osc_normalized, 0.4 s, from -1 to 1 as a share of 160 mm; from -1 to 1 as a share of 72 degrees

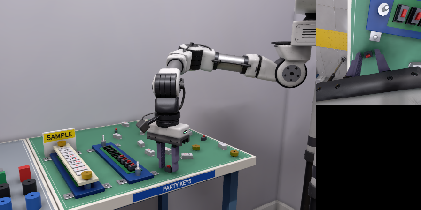R 523 463 839, -2 -1 -100, 97 -23 -2, 33. Base. Camera 239 1177 1186, 39 -89 -22, -92 -40 -1

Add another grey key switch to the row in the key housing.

[0.000, 0.000, 0.000, 0.000, 0.000, 0.000, 0.55, 0.000, 0.000, 0.000]
